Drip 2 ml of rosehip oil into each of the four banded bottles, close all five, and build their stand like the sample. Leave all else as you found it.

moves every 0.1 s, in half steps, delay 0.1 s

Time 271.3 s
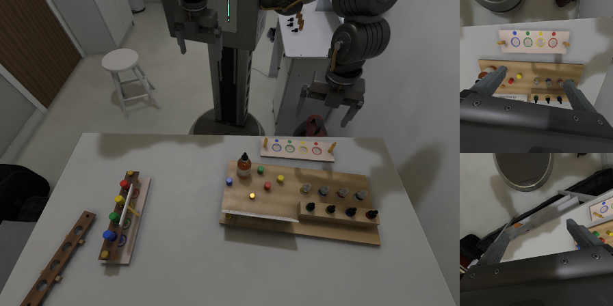C557 R477600409500600500595500468110e416519413 L561611349500600500595500468110e599516393

hold
R500496500 L500496500
R500486500e500486500 L500486500e500486500
R500472500e500472500 L500472500e500472500
R499460502e500460500 L499460502e500460500
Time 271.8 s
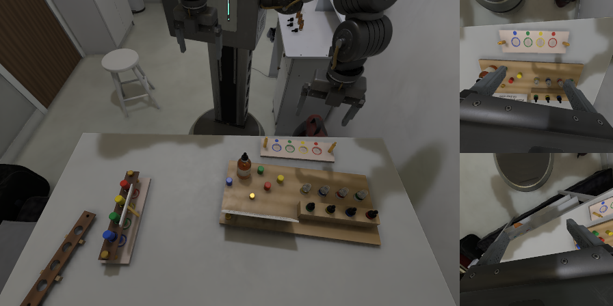C557 R477598408500600500595500468110e416517413 L561608349500600500595500468110e599515393

R499450502e499454502 L499450502e499454502
R500448500e500452504 L500446500e498452503
R500454500e501456503 L500454500e499458502
R500458500e500458500 L500458500e500460500
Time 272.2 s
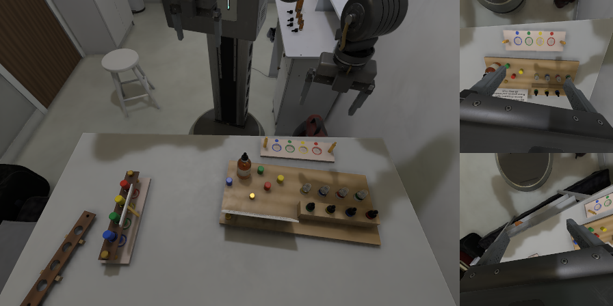C557 R477587408500600500595500468110e416508413 L561598349500600500595500468110e598505394

R500460500e500458500 L500460500e500458500
R500460500e500460500 L500460500e500458500
R499460502e500460500 L499460502e500460500
R499460502e500460500 L499460502e500460500
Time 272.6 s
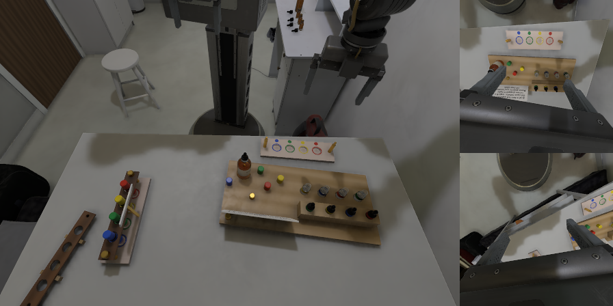C557 R477578408500600500595500468110e416499413 L561589349500600500595500468110e598496394

R500462500e501460498 L500460500e501460498
R500460500e501460498 L500458500e501460498
R500456500e500458500 L500458500e500458500
R499458502e500460500 L500460500e500458500
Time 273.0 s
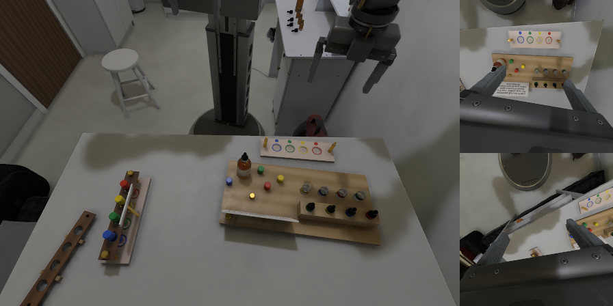C557 R477570408500600500595500468110e416490413 L561580349500600500595500468110e599488394

R499468502e500464496 L499468502e500464496
R500482500e501476494 L499480502e501474494
hold
hold
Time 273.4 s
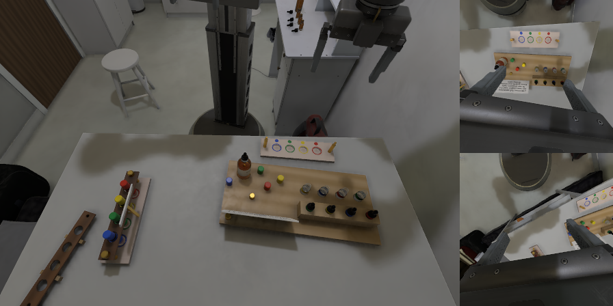C557 R477564409500600500595500468110e416483413 L561575350500600500595500468110e599480393

R500498500
hold
hold
B500500497
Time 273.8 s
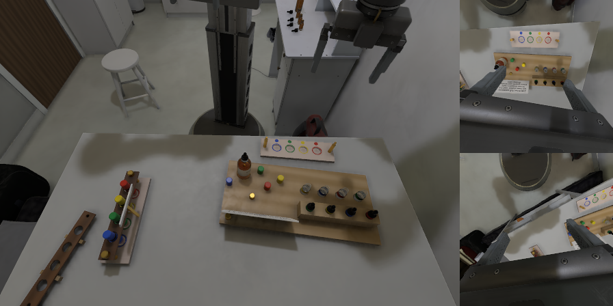C557 R477564409500600500595500468110e416483413 L561575350500600500595500468110e599480393

B500500486
B500500468
R496500500 L495498497 B500500451
B500500440
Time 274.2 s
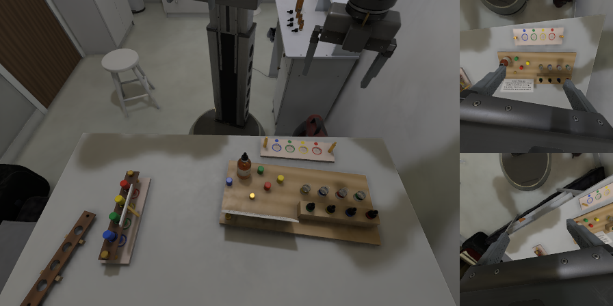C557 R473564410500600500593500462110e413483416 L553575345500600500593500462110e595480389

L491498499 B500500439
B500500443
B500500453
L506500501 B500500471
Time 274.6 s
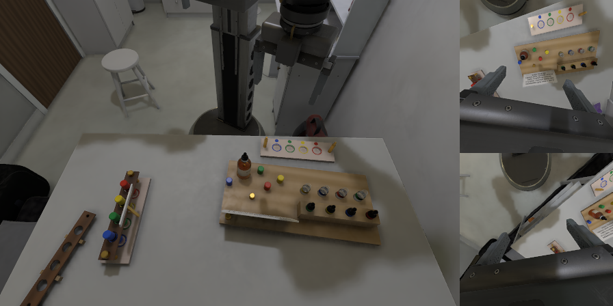C557 R458564414500600500584500447110e401483431 L525575336500600500584500446110e575480371

L506500501 B500500489
L506500501
hold
hold
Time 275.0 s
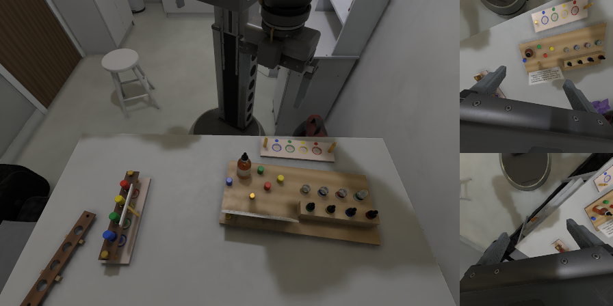C557 R456564415500600500583500444110e398483436 L521575336500600500583500444110e569480367

hold
L497498501
R500500500
hold
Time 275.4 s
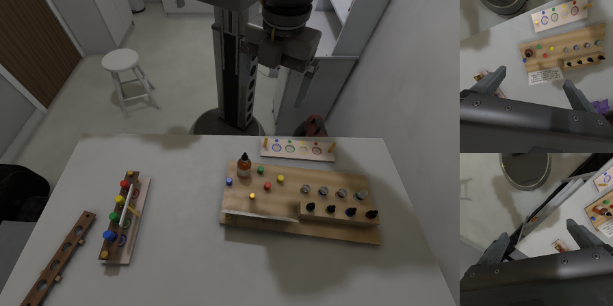C557 R456564415500600500583500444110e399483436 L521575336500600500583500444110e569480367

hold
hold
R499500502500502500460
R495504501500508500460e500490507
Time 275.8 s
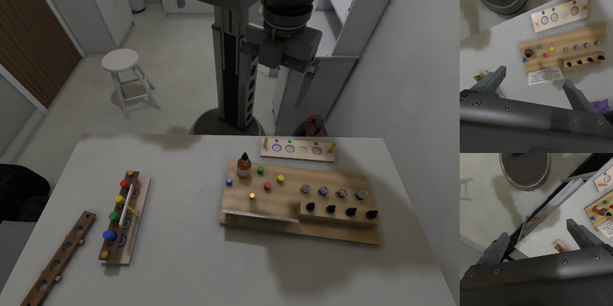C557 R456564415500600500583500444110e399483436 L521575336500600500583500444110e569480367

R492508502497518501460e502482513
R485512503495536504469e504478516
R476520505494552506500e505480515
R470526508493566508500
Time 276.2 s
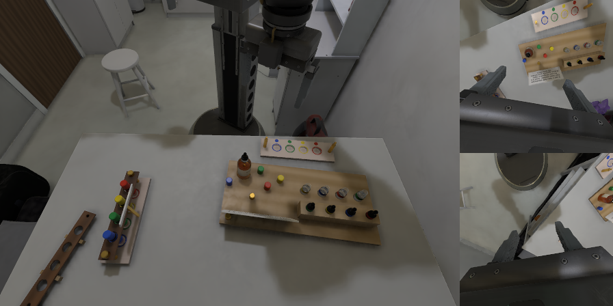C557 R454566415498600498570500428067e399480438 L521575336500600500583500444110e569480367

R465528508494574510500
R463530508496578511500
R464532509497580512500e517496498
R466530510499580513500e519492499
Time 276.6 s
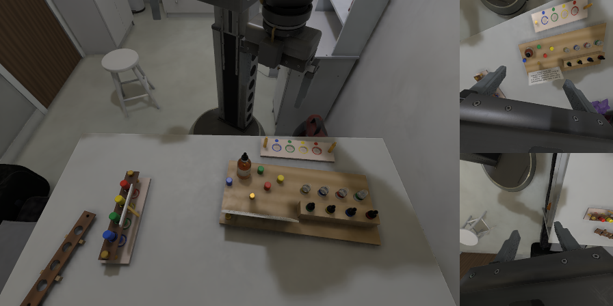C557 R446573417489599498522500402066e399480437 L521575336500600500583500444110e569480367

R467528513499580513500e511508490
R467530513502578513500e498522483
R464532514505578512500
R465530512506578510500e489524487
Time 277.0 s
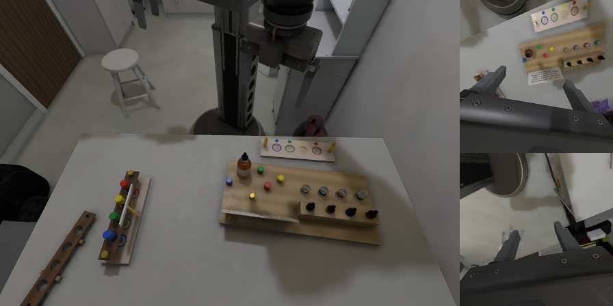C557 R439579420481598508463501407066e402482435 L521575336500600500583500444110e569480367

R469530514507580511500e488516493
R470528515508578510500e479522492
R472530516509580508500e461536491
R470530515510580506500
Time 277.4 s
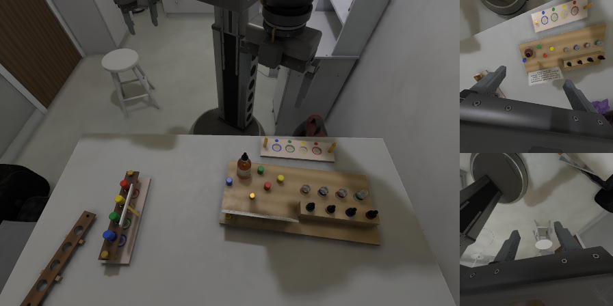C557 R433586423483595525418500443066e398487433 L521575336500600500583500444110e569480367

R471532513511578504500
R472530512512578503500
R476530514513580501500
R477530512512580500500
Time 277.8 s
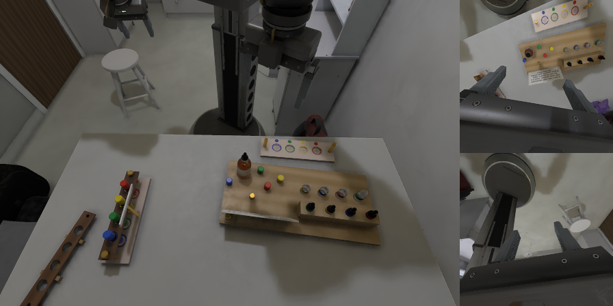C557 R427593425500592539400500499066e385497433 L521575335500600500583500444110e569480367

R478530510511580497500
R477530507512578495500
R478530506511578493500
R477530503510580492500
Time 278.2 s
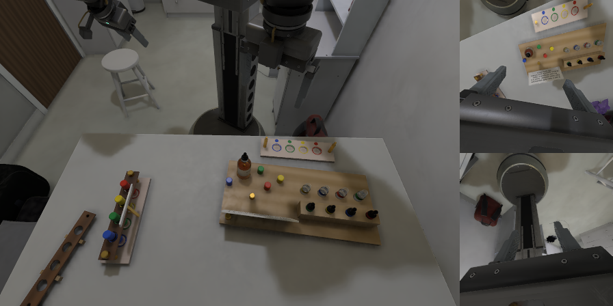C557 R422599427526588540417500555066e366511441 L521575336500600500583500444110e569480367

R477528503508578491500
R477528503506578490500
R477530500504580489500
R473530498503578488500
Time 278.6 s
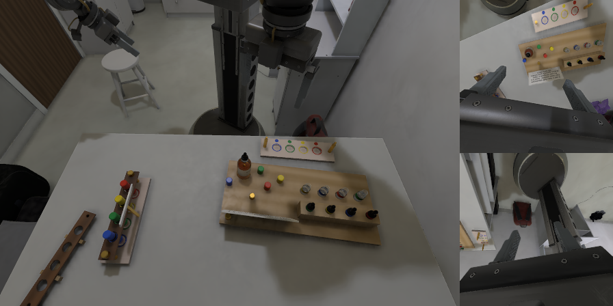C557 R417606428551583521462500593066e347526459 L521575336500600500583500444110e569480367

R472530497503578488500
R470528496501580487500
R470528496498580487500e471546617
R468528495495578488500
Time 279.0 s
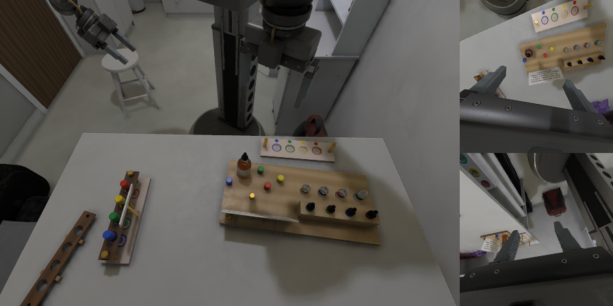C557 R411612427562578487520500598066e336540483 L521575336500600500583500444110e569480367

R465528496493578489500
R464528495492578490500
R461530496492578490500
R464526498491570492500
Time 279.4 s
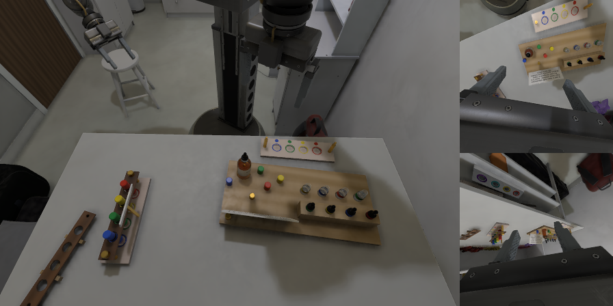C557 R403618426549571450571500570066e333550506 L521574336500600500583500444110e569480367

R470520499491556495500
R479512500495538497500
R488508500498522499500
hold
